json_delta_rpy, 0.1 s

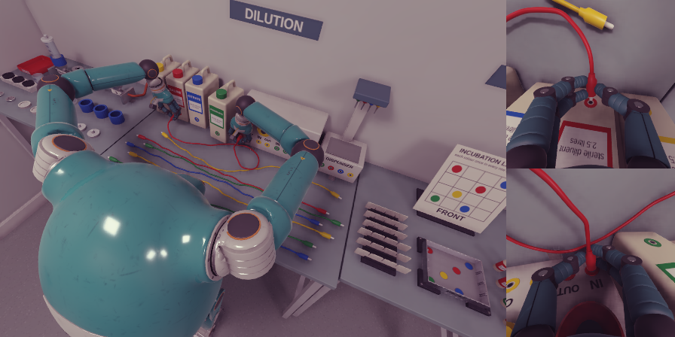R 562 28 50, 23 20 -95, -2 98 20, 7, tips 0 -14 145, 12 6 146, -12 13 146. L 546 352 62, 18 -13 -97, 0 99 -13, 7, tips 0 13 144, 12 -12 146, -12 -10 145. Base. Camera -150 -293 784, 61 20 -76, 41 -91 8

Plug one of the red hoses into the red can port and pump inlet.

{"right": {"position": {"x": 3.2, "y": -0.9, "z": 0.3}, "grip": 0.00, "thumb": {"thumb_x": 0.0, "thumb_y": 4.4, "thumb_z": -4.8}, "index": {"index_x": 0.0, "index_y": -3.9, "index_z": -2.9}, "middle": {"middle_x": 0.0, "middle_y": -3.8, "middle_z": -3.2}}, "left": {"grip": 0.00}, "base": {"forward": -0.3, "left": 0.0, "turn_left": 0.0}}
